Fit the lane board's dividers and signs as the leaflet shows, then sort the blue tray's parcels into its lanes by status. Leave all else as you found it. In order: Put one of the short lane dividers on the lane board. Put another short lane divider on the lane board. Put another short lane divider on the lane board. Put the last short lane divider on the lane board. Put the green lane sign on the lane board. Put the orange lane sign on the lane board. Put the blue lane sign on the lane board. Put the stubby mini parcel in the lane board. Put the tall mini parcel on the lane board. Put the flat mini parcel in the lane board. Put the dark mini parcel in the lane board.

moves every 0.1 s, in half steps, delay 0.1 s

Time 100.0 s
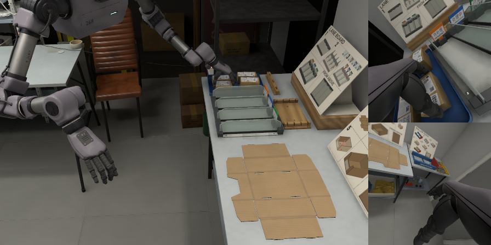C536 R429684451500600500578500438096t515488623i526605624m505606625r484606622l460602603e343661507 L547741668500600500400500495085t515503625i525403626m505402625r485402622l462408608e456657699

L501472498
L504446495
L511426483
L521422463
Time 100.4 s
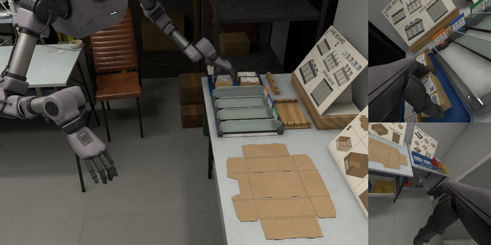C536 R429684451500600500578500438096t515488623i526605624m505606625r484606622l460602603e343660507 L548730666500600500400500495085t515503625i525403626m505402625r485402622l462408608e460648706

L532430441
L542448423500502500500
L547470414
L549488408
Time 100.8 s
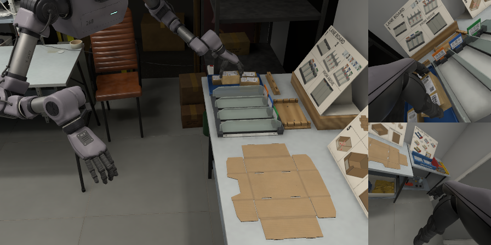C536 R429684451500600500578500438096t515488623i526605624m505606625r484606622l460602603e343661507 L555719653501600500400501496085t515503625i525403626m505402625r485402622l462408608e465650703

L548496410500502500500
L543498418
L529500444
L516500469
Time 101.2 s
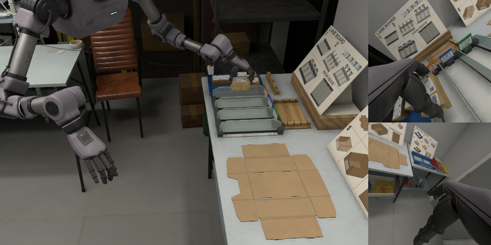C536 R429684451500600500578500438096t515488623i526605624m505606625r484606622l460602603e343661507 L565719634500600500400500497085t515503625i525403626m505402625r485402622l462408608e470669676

hold
L501498498
hold
hold
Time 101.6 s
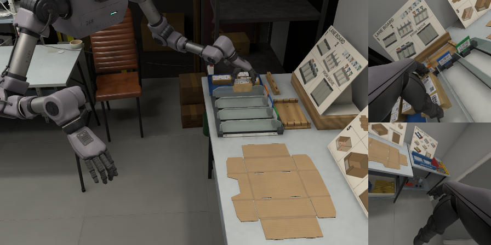C536 R429684451500600500578500438096t515488623i526605624m505606625r484606622l460602603e343661507 L566718632500600500400500497085t515503625i525403626m505402625r485402622l462408608e470670673

hold
hold
L500524500
L500550500502500501500
L498566499
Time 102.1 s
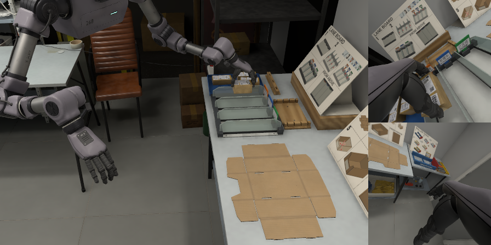C536 R429684451500600500578500438096t515488623i526605624m505606625r484606622l460602603e343660507 L566722633500600500400500497085t515503625i525403626m505402625r485402622l462408608e470670672

L500568500
L502564501501500498500
L500556500
L500538500
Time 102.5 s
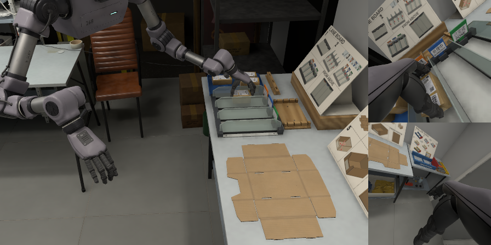C536 R429684451500600500578500438096t515488623i526605624m505606625r484606622l460602603e343661507 L566738632500600501400500497085t515503625i525403626m505402625r485402622l462408608e468674664

L500518500
hold
hold
hold
Lt498509498i501492498m500489499r499491498l498492496
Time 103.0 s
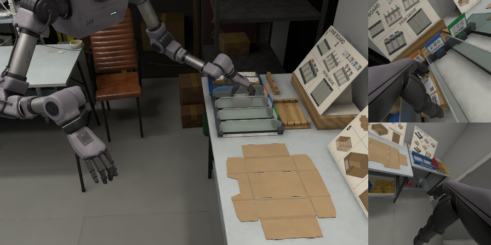C536 R429684451500600500578500438096t515488623i526605624m505606625r484606622l460602603e343661507 L566741632500600501400500497085t515503625i525403626m505402625r485402622l462408608e468674663

Lt498510498i501490497r499490498
L500500500t498510498i501490497m500489499r499490497l498492496
Lt498511496i501490496m500491498r499494499l499495498
Lt499508496m500494499
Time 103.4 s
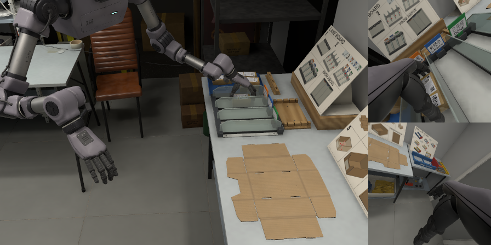C536 R429684451500600500578500438096t515488623i526605624m505606625r484606622l460602603e343661507 L566741632500600501400500497096t513514622i526391622m505389624r484391619l460398603e468674663

Lt499505498i500496499m500496500l499497498
Lt500501500r500498500
Lt500498501i500499500
Lt499500500i500496498r500498500
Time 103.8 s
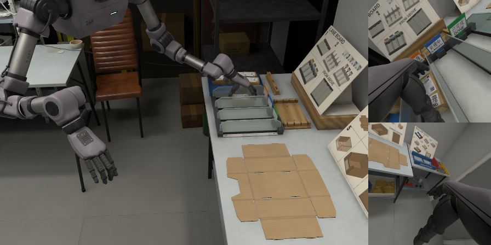C536 R429684451500600500578500438096t515488623i526605624m505606625r484606622l460602603e343661507 L566741632500600501400500497096t512518620i527386621m505385624r483388619l460395601e468674663

Lt500501500
Ll500501501
hold
Li500499500l500499500
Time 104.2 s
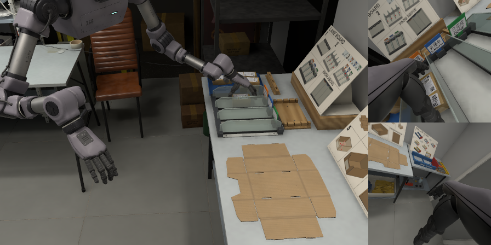C536 R429684451500600500578500438096t515488623i526605624m505606625r484606622l460602603e343661507 L566741632500600501400500497096t512519620i527383619m505385624r483387619l460395601e468674663

L500492500
L500478500
L502452504
L505434510
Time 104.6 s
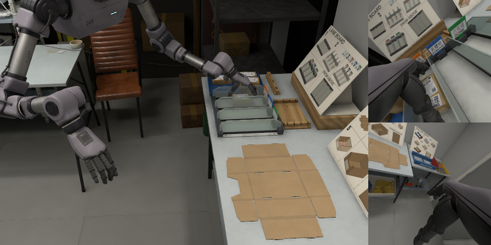C536 R429684451500600500578500438096t515488623i526605624m505606625r484606622l460602603e343660507 L566735633500600501400500497096t512519620i527382619m505385624r483387619l460395601e468674666

L514434530500502500500
L523442553500504500500
L535462577499506502500
L540484589499508502500
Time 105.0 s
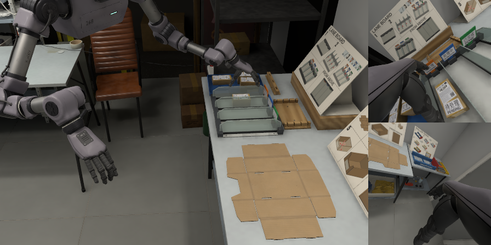C536 R429684451500600500578500438096t515488623i526605624m505606625r484606622l460602603e343660507 L570724641501600501400501499096t512519620i527382619m505385624r483387619l460395601e471669676

L542502593500508500500
L542510593500508500500
L535514582500506500500
L528512563498504499500
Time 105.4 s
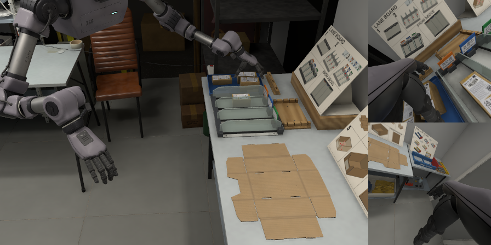C536 R429684451500600500578500438096t515488623i526605624m505606625r484606622l460602603e343660507 L579725663500600500400500505096t512519620i527382619m505385624r483387619l460395601e480656689

L516508537
L505504515
L502502504
hold
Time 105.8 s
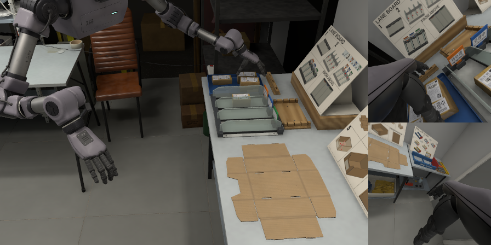C536 R429684451500600500578500438096t515488623i526605624m505606625r484606622l460602603e343660507 L582726668500600499400500506096t512519620i527382619m505385624r483387619l460395601e481654690

hold
hold
L500512500
L500524500
L500536500
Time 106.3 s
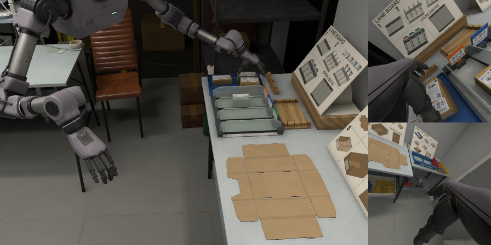C536 R429684451500600500578500438096t515488623i526605624m505606625r484606622l460602603e343661507 L582729668500600500400500506096t512519620i527382619m505385624r483387619l460395601e481656688

L500544500
L500536497
L498524499
L500512500
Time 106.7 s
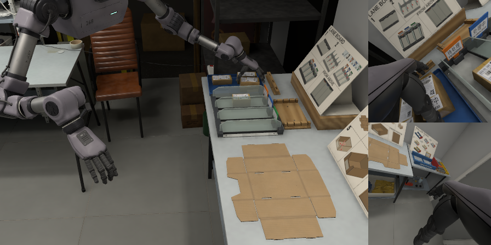C536 R429684451500600500578500438096t515488623i526605624m505606625r484606622l460602603e343661507 L582736668500600499400500506096t512519620i527382619m505385624r483387619l460395601e481660682

hold
hold
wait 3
L502498501
hold
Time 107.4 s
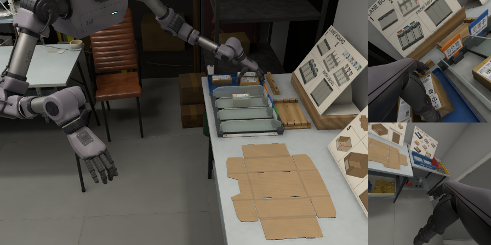C536 R429684451500600500578500438096t515488623i526605624m505606625r484606622l460602603e343661507 L582737668500600500400500506096t512519620i527382619m505385624r483387619l460395601e482660682

hold
hold
Lt503490504i498516507m500512501r501510502l501505503
Lt503488504i498517507m500514501r501512502l501506504
Lm500510501
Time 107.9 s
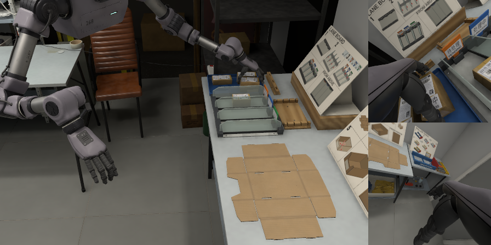C536 R429684451500600500578500438096t515488623i526605624m505606625r484606622l460602603e343661507 L582737668500600500400500506096t514512623i526394624m505395625r484395621l461399604e482660682

Li500503501m500505500r501507501l501503501
Lt501491502i500504501m500502500r501506500l501503501
Lt500481504i499510503m500504501r500503501l501503502
L500494500t500471504i499514503m500506501r500503501
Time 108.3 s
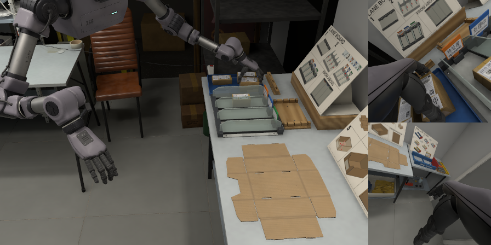C536 R429684451500600500578500438096t515488623i526605624m505606625r484606622l460602603e343661507 L582737668500600500400500506096t515511623i526396625m505398625r484399621l461404606e482660682

L500484500t500469504i499516504m500507501r500505501
L500460494r500504501
L497436485m500508500r500505501
L493422468
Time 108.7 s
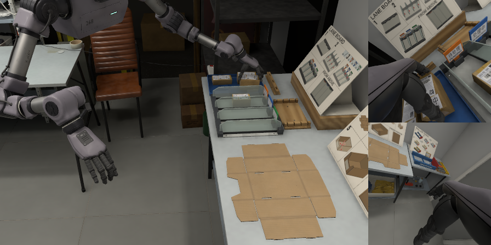C536 R429684451500600500578500438096t515488623i526605624m505606625r484606622l460602603e343660507 L581729667500600500400500506096t513510624i526395625m505398626r484398621l462405607e481657688

L489420448500498500500r500504501
L483438430500496500500
L482458416499496502500
L478478405499496502500
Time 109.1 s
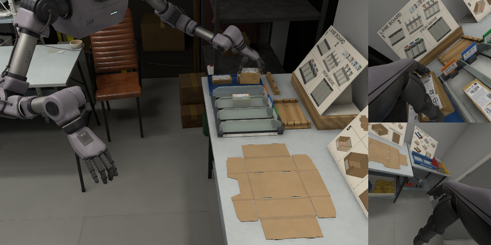C536 R429684451500600500578500438096t515488623i526605624m505606625r484606622l460602603e343661507 L578715652500600500400500503096t513510623i526396625m505398625r484398622l462405607e480656689

L477490397500496500500
L476498396500496500500
L476500396500496500500
L476500396500496500500t503470504r500504501
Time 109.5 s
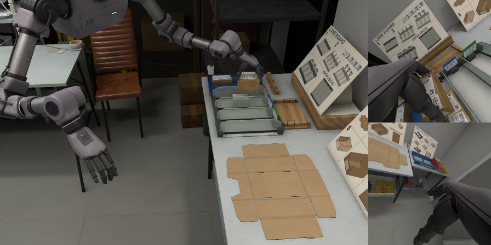C536 R429684451500600500578500438096t515488623i526605624m505606625r484606622l460602603e343661507 L573714630501600500400501500096t513510623i526395625m505398625r484398622l462405607e476669670

L476498398500496500500
L478498408
L484500429499498502500
L490500460
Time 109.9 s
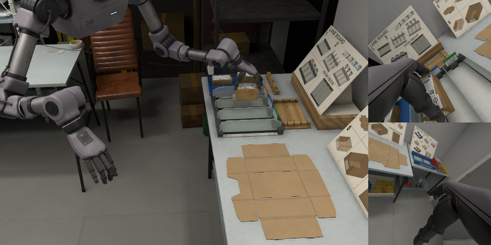C536 R429684451500600500578500438096t515488623i526605624m505606625r484606622l460602603e343661507 L568714610500600499400500497096t514510624i526395625m505398625r484398622l462405607e472676649

L496498483
hold
hold
hold
L500524500
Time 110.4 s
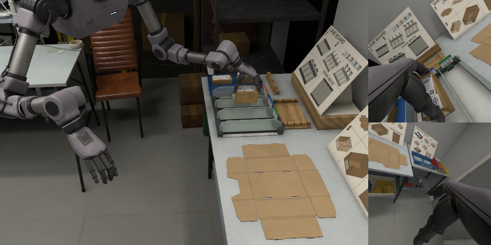C536 R429684451500600500578500438096t515488623i526605624m505606625r484606622l460602603e343661507 L567714607500600499400500497096t514510624i526395625m505398625r484398622l462405607e471676646

L500550500497500500500
L498566499
L498570499497500497500
L498566499
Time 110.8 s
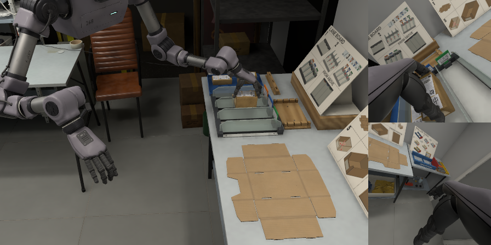C536 R429684451500600500578500438096t515488623i526605624m505606625r484606622l460602603e343661507 L567725607500600498400500497096t514510624i526395625m505398625r484398622l462405607e469677645

L499556502
L500534500500500500500
L501516498
L501506498
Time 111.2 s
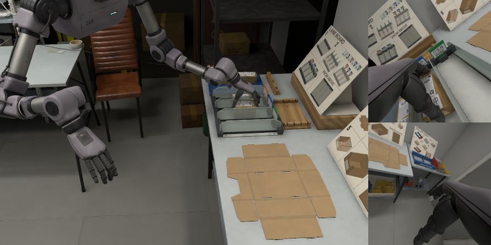C536 R429684451500600500578500438096t515488623i526605624m505606625r484606622l460602603e343661507 L567735607500600497400500497096t514510624i526395625m505398625r484398622l462405607e469677643

hold
hold
Lt498503499i501494498m500493499r499494499l499494497
Lt497516493i500496498m500489498r499490497
Lt497518492i500496498m500489498r499490497l499494497
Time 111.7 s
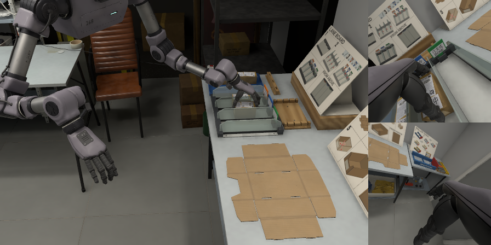C536 R429684451500600500578500438096t515488623i526605624m505606625r484606622l460602603e343661507 L567736607501600497400500497096t513511623i526393624m505395625r484395621l461402605e469677643

Lt498517491i501494497m500490497r499490496l499494496
L499502502t499505497i501490495m500495499r499494498l499495497
Lt500499500i501490495m500497500
Lt501495503i501491495m500499501r500498500l499497498
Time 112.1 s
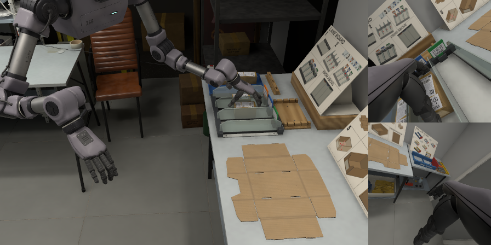C536 R429684451500600500578500438096t515488623i526605624m505606625r484606622l460602603e343661507 L567736607501600497400500497096t511529615i527384619m505383622r483383617l460396602e469677643

Lt501496503m500499501r500499500l499497498
Lt500497502
hold
hold
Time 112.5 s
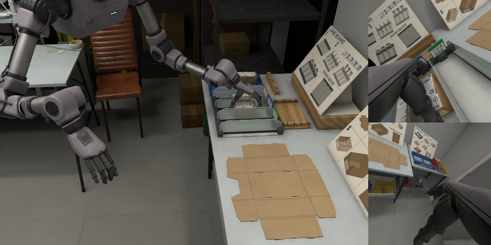C536 R429684451500600500578500438096t515488623i526605624m505606625r484606622l460602603e343661507 L567736607501600497400500497096t512520620i528377616m505382623r483382617l459392600e469677643

L500488500
L500476503
L498460514
L491452532
